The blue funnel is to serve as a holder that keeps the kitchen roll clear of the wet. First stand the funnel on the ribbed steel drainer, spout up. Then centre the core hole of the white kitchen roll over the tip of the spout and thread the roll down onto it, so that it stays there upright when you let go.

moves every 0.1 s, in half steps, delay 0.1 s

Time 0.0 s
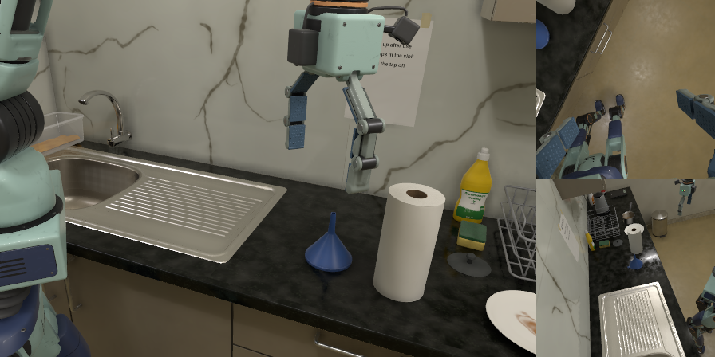C524 R521552378500600500539500408138e438468402

hold
R502504508
R505510519500500500495
R507518539500500498500
R511526555501500498489
R513532571503500495500
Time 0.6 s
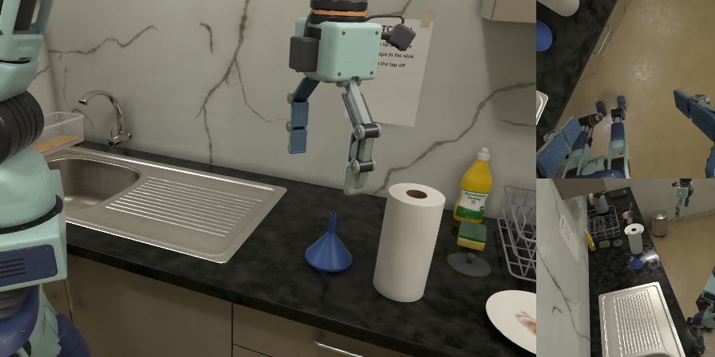C524 R523555384501600500539500408132e438468403

R518538584503500495490
R520540592502498493500
R519544594502498493488
R518544592502500493500
R519544594504500493486
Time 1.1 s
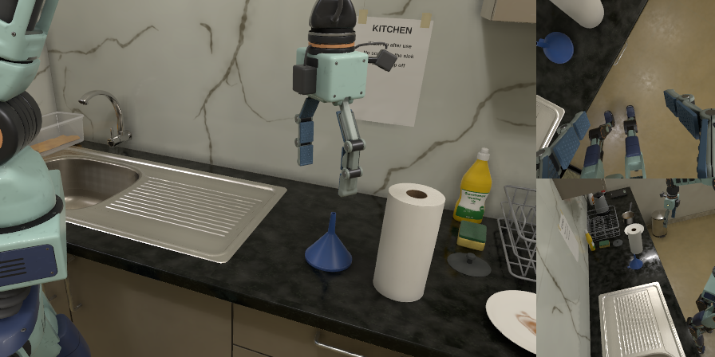C524 R527565405505600502540500408113e440469408

R519544596504498493500
R519542594504498491486
R519542594504500491500
R519542594504500491487
R521544594504498491500
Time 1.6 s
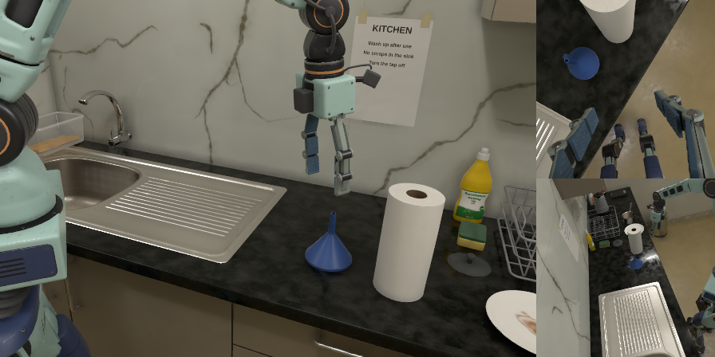C524 R533578434513599505540500408087e445471416

R520544592504498491488
R520548590504500493500
R522552589504500493491
R523562579504498493500
R523570571504498493495
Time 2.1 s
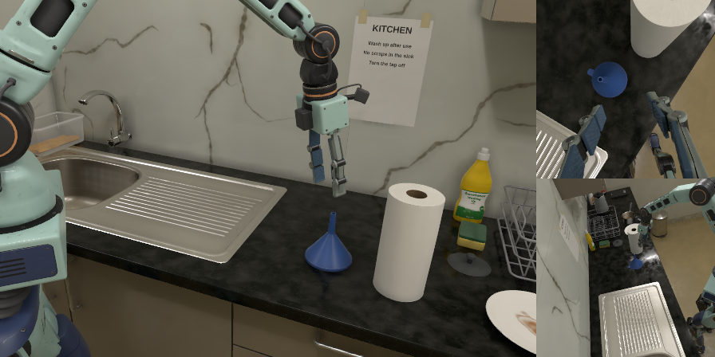C524 R539592459519598509541500409065e453478427

R521570553502500493500
R519566535503500495500
R514554517
R512538505501500498500
R505522503
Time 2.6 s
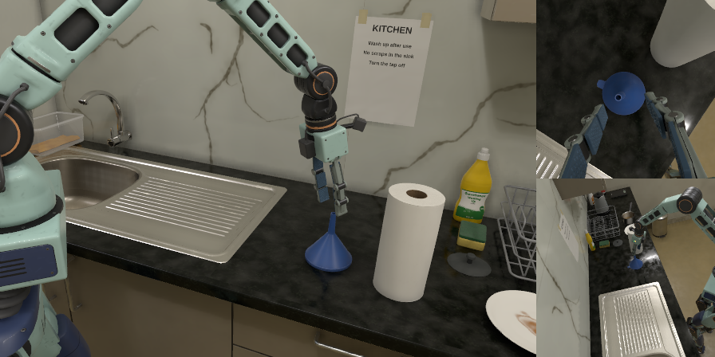C524 R544609470522597510541500409061e462489435

hold
hold
hold
hold
R503512505500500500495
R507528513500498500487
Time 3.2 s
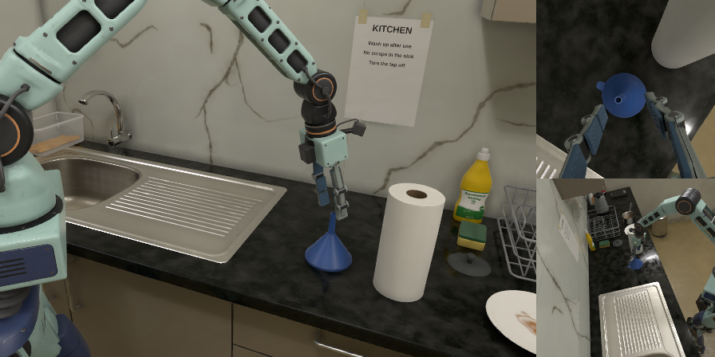C524 R544611470523597511541500409061e463490436

R511544518
R512552518500498498494
R511546512
R508532506502498500500
R504516501
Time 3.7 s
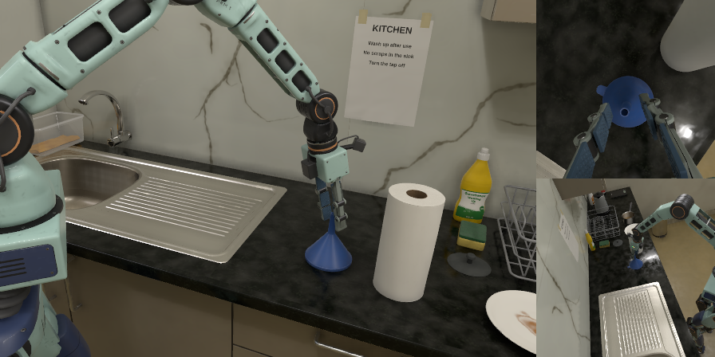C524 R547622474523597511543500410045e469498440

hold
hold
R498498500500500500464
hold
R500500500
